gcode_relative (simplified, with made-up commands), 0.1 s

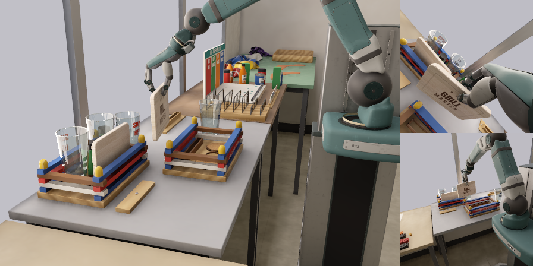R 109 -600 1048, -4 -1 -100, 12 -99 0, 8, tips 15 35 124, 24 57 126, 7 58 125. Base. Camera 1216 -182 1312, -92 -24 -32, -26 97 1

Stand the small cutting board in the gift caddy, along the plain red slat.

G91 G1 X0.0 Y0.0 Z0.0 A0.0 B0.0 C0.0 S0.0
